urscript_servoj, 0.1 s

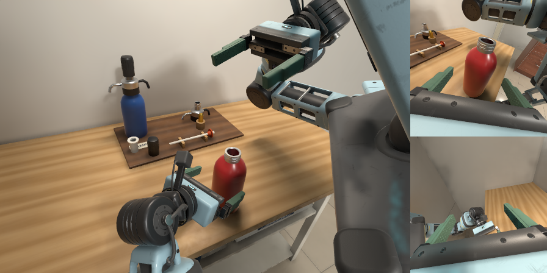R joints 107 33 -20 141 -99 85 41, 374 -73 386, 50 81 -30, 85 -53 -2, 110. L joints 63 8 -31 116 -95 84 -37, 387 -65 118, -25 -90 -36, -96 27 -1, 110. Torso joints 330. Base. Camera 297 292 504, 28 -77 -58, -92 -38 6
servoj([1.8730, 0.5723, -0.3503, 2.4684, -1.7341, 1.4812, 0.7135]) # right
rq_move(0) # right
servoj([1.1052, 0.1457, -0.5396, 2.0226, -1.6665, 1.4728, -0.6464]) # left
rq_move(0) # left
set_torso([0.330])
set_base([0.000, 0.000, 0.0000])

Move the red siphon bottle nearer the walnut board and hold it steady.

servoj([1.8748, 0.5717, -0.3505, 2.4678, -1.7337, 1.4816, 0.7140]) # right
servoj([1.0975, 0.0903, -0.5856, 2.0052, -1.7280, 1.4552, -0.6380]) # left
